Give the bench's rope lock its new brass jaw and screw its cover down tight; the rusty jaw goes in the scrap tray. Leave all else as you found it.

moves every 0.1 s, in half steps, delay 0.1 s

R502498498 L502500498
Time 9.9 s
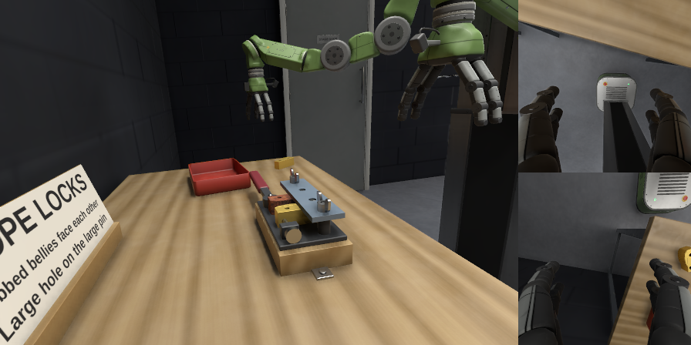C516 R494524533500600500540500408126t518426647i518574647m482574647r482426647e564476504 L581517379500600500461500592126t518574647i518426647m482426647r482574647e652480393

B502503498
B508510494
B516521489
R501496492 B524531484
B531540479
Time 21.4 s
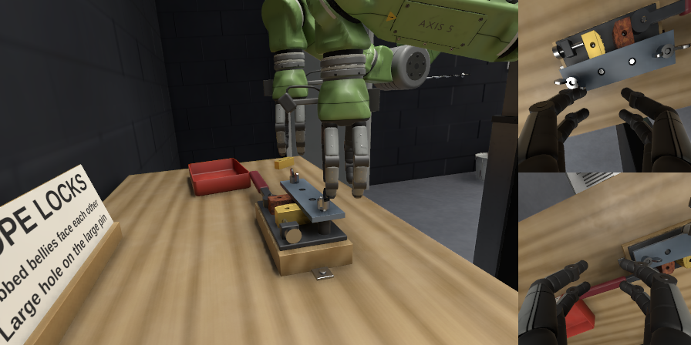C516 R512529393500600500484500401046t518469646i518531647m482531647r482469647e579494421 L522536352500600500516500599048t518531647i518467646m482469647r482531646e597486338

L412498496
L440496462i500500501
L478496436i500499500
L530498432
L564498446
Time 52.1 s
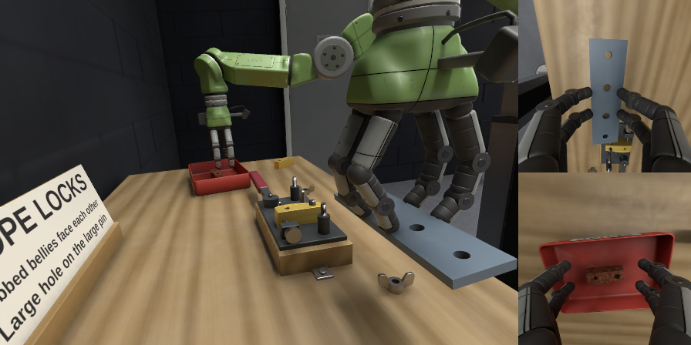C516 R468541447499600500518500402097t518443647i518557647m482556646r482444647e547485437 L528529306500600500402500482033t519524645i518475645m482475646r482527646e600488327

R588486544500556498500
R590494546500558498500
R590500546500560498500
R590500546500560498500
R590500546500560498500
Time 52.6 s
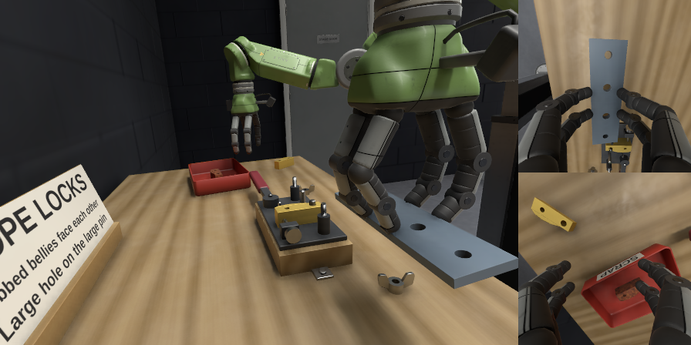C516 R490538458499600500468500405097t518443647i518557647m482556647r482444647e565494439 L529529306500600500402500482033t519524645i518475645m482475646r482527646e600488327

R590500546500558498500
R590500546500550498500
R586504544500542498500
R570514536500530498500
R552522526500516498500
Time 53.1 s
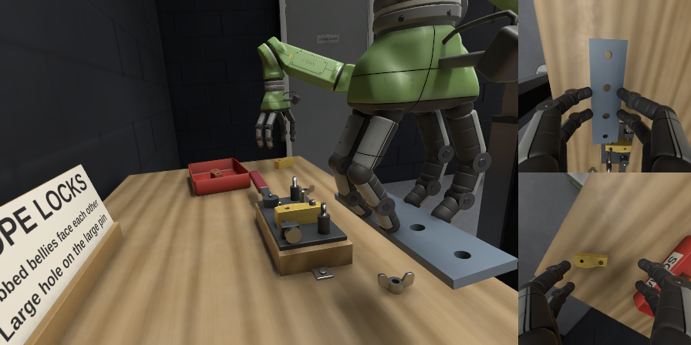C516 R512539470499600500430500429097t518443647i518557647m482556647r482444647e580499439 L529529306500600500402500482033t519524645i518475645m482475646r482527646e600488327

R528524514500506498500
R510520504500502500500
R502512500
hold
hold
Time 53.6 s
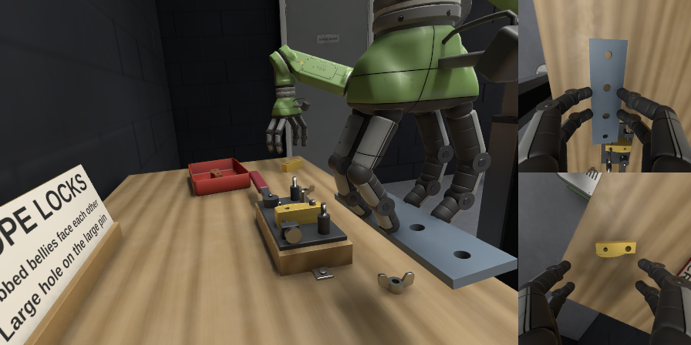C516 R517544472500600500427500432097t518443647i518557647m482556647r482444647e583500438 L528529306500600500402500482033t519524645i518475645m482475646r482527646e600488327

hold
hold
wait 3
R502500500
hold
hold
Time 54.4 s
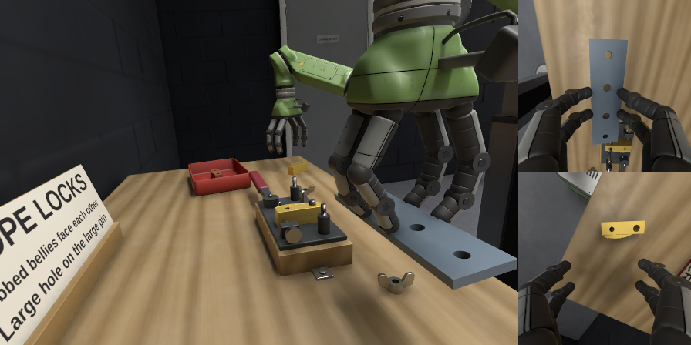C516 R517544472500600500427500432097t518443647i518557647m482556647r482444647e583500438 L529529306500600500402500482033t519524645i518475645m482475646r482527646e600488327

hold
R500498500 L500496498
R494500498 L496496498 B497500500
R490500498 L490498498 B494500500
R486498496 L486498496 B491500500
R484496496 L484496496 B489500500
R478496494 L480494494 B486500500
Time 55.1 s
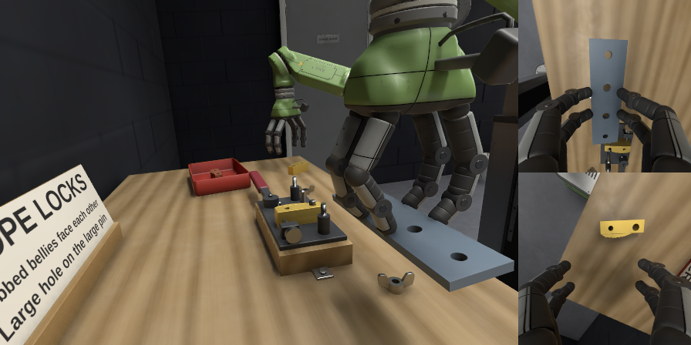C516 R516544472500600500427500432097t518443647i518557647m482556647r482444647e584500440 L528530306500600500402500482033t519524645i518475645m482475646r482527646e600488327

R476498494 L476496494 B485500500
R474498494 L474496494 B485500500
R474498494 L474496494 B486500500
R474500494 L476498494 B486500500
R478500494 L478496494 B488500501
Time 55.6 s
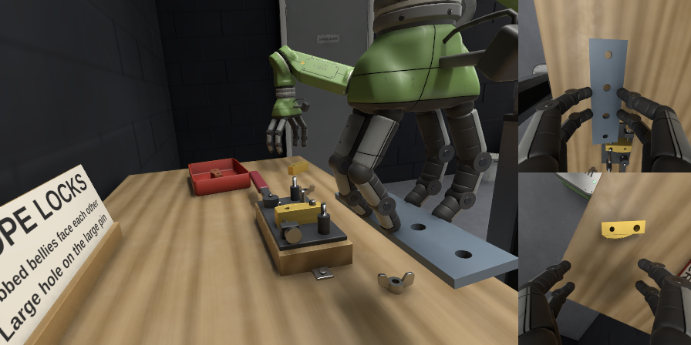C516 R517544472500600500427500432097t518443647i518557647m482556647r482444647e585499442 L529529306500600500402500482033t519524645i518475645m482475646r482527646e600487327

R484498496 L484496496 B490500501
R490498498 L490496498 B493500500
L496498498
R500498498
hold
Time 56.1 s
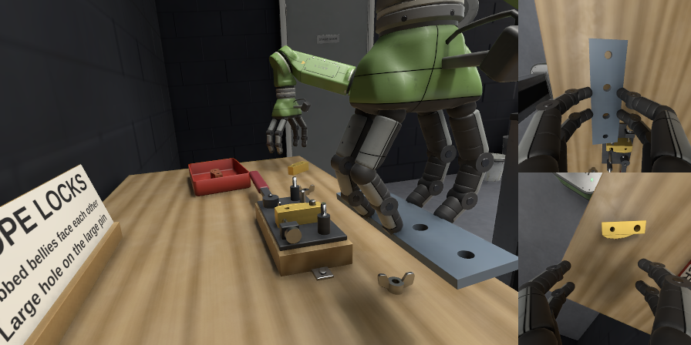C516 R517544473500600500427500432097t518443647i518557647m482556647r482444647e586498444 L529529306500600500402500482033t519524645i518475646m482475646r482527646e601486327

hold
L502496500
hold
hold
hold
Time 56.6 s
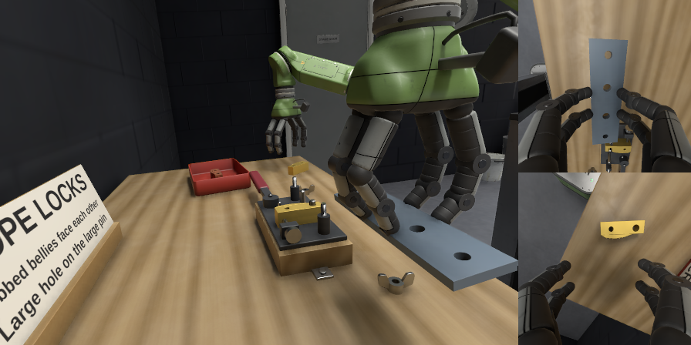C516 R517544472500600500427500432097t518443647i518557647m482556647r482444647e587498444 L529529306500600500402500482033t519524645i518475646m482475646r482527646e601486327

hold
hold
R506500488
R514500472
R526502446
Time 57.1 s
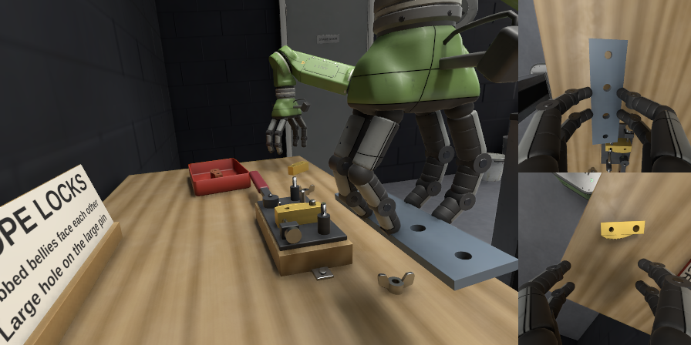C516 R517544472500600500427500432097t518443647i518557647m482556647r482444647e587499443 L529529306500600500402500482033t519524645i518475646m482475646r482527646e601486327

R534504424500498500500
R538512416
R534520422500498500500
R520536452
R508546482
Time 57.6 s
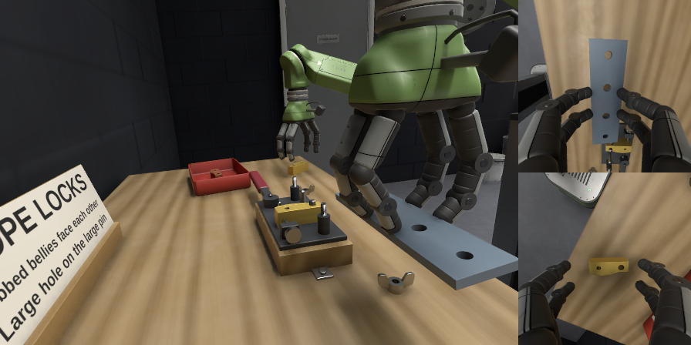C516 R525547452500600501428500431097t518443647i518557647m482556647r482444647e599503436 L529529306500600500402500482033t519524645i518475646m482475646r482527646e601486327

R502540500
R502526502
hold
hold
R502498500 Lt500467482i500542481r500451466
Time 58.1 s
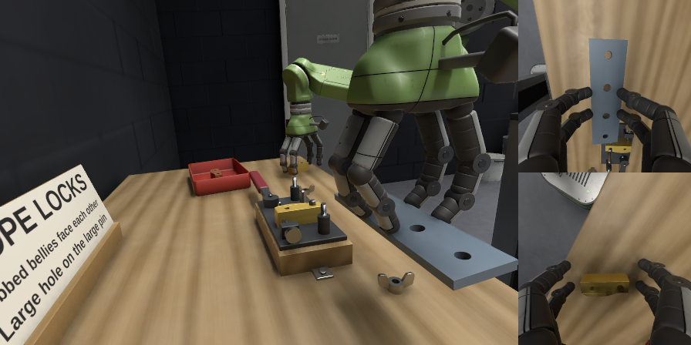C516 R525555451500600500428500431097t518443647i518557647m482556647r482444647e600504436 L529529306500600500402500482033t519524645i518475646m482475646r482527646e601486327

hold
Rm500492500r500508500
Rm500479501r500521501
R502498502m500485502r500516502 Li500544479m500544478r500452467
Rm500480499r500520499
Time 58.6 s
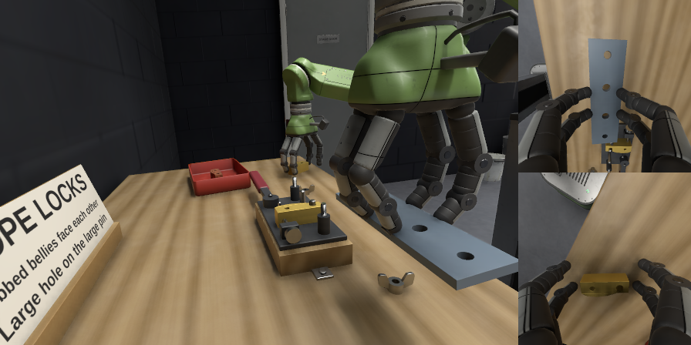C516 R525555451500600500428500431097t518443647i518557647m482544647r482456648e600504436 L529529306500600500402500482034t519524644i518474646m482474646r482526645e601486327

Rm500480498r500520498
hold
Rr500519498
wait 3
R502486500
R502468500500496500500
R502438500500484500500
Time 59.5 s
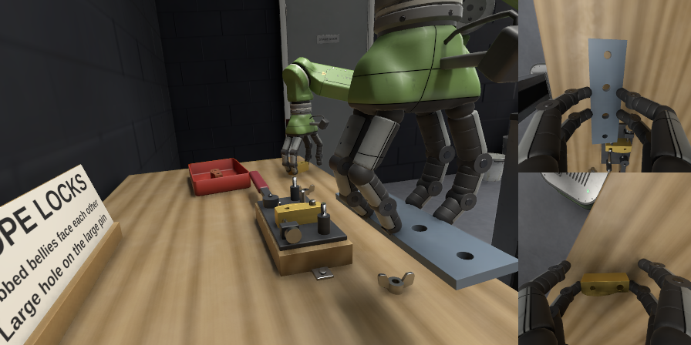C516 R525554451500600500428500431097t518443647i518557647m482542648r482458648e600504436 L529529306500600500402500482034t519524644i518474646m482474646r482527645e601486327

R502412500500472500500
R500398496500458502500
R500402488500446500500
R494426462500438500500
R488452436500434500500
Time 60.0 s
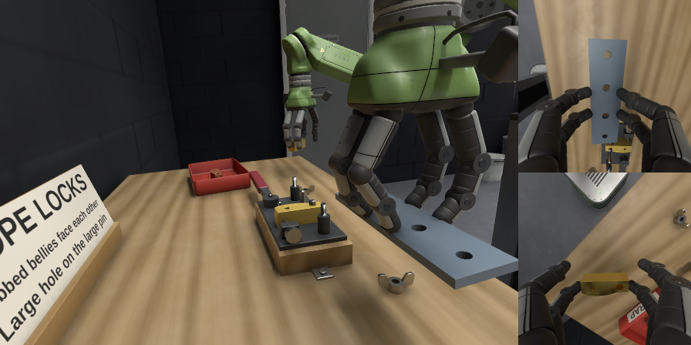C516 R525532450500600500456500410097t518443647i518557647m482542648r482458648e596495436 L529529306500600500402500482034t519524644i518474646m482474646r482527645e601486327

R484476418500432500500
R484488414500430500500
R484496416500430500500
R486496416500428502500
R486494418498428502500
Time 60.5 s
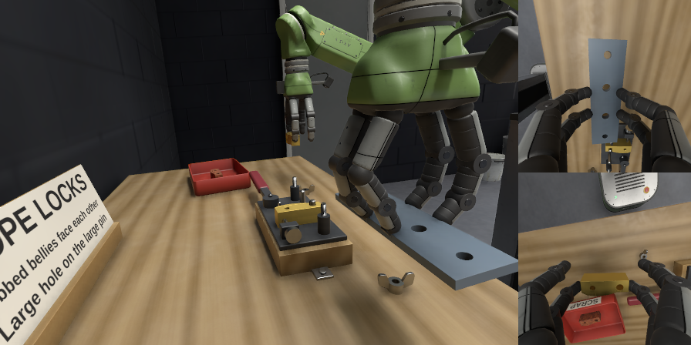C516 R520529429501600501517501402097t518443647i518557647m482542648r482458648e593491431 L529530306500600500402500482034t519524644i518474646m482474646r482527645e601486327

R486494418498426500500
R484496418498426500500
R484496416498426502500
R484494416498428502500
R486494416498430502500
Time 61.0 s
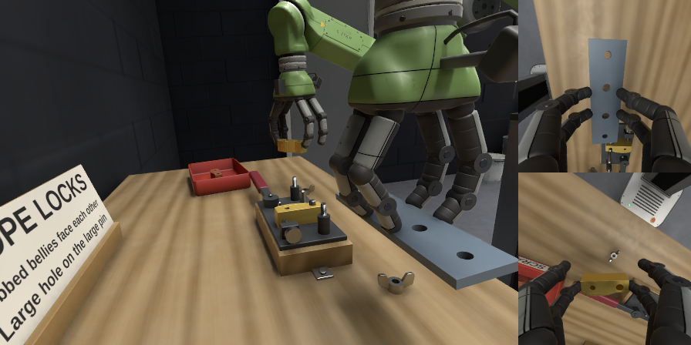C516 R516528407500600500575500434097t518443647i518557647m482542648r482458648e586488425 L529529306500600500402500482034t519524644i518474646m482474646r482527645e601486327

R486494416498432502500
R486496414498434502500
R484496412498436502500
R482494410498440502500
R482494410498446502500
